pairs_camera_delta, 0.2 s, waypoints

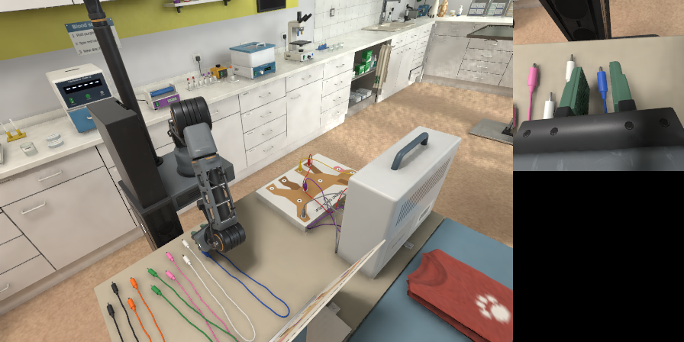R -185 206 866, -58 14 80, 67 -48 57, 28. Base. Camera 699, -8 -81 -58

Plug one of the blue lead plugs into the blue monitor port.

position x=+1 y=+12 z=+9 rotation rx=-0.1 ry=+0.0 rz=-0.1 grip=-5 | base forward=+0 left=+0 turn_left=+0.0
